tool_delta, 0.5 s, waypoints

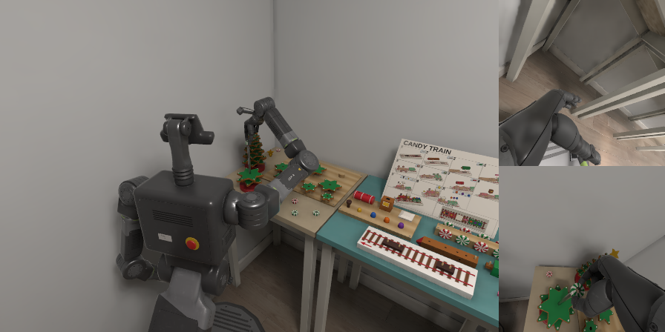R -37 549 1236, -17 98 -6, -33 0 94, 15, tips 15 24 124, 15 63 125, 7 45 63, -10 43 56, -22 42 51. L -187 1177 908, 85 22 -48, -39 -33 -86, 96, tips 15 12 123, 21 -106 124, 4 -106 125, -13 -107 122, -28 -104 102. Base. Camera 1670, -3 49 87, 100 6 0

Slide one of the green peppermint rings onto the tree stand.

R496503522500500500486t501507499i501494499m500500501r500500500l500500500 B500500500
